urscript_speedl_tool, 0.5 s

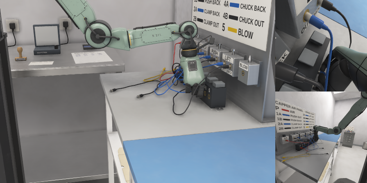R 237 444 1309, 8 87 49, 7 48 -87, 0, tips 21 44 127, 25 67 130, 8 54 76, -14 52 67. Base. Camera 477, 0 32 95, 100 1 0

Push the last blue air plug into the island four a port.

speedl(in_tool([0.023, -0.003, 0.005, 0.00, 0.00, 0.00]), a=5)
rq_move(255)
set_thumb([0.000, 0.000, 0.000])
set_index([0.000, 0.000, 0.000])
set_middle([0.000, 0.000, 0.000])
set_ring([0.000, 0.000, 0.000])
set_base([0.000, 0.000, 0.000])
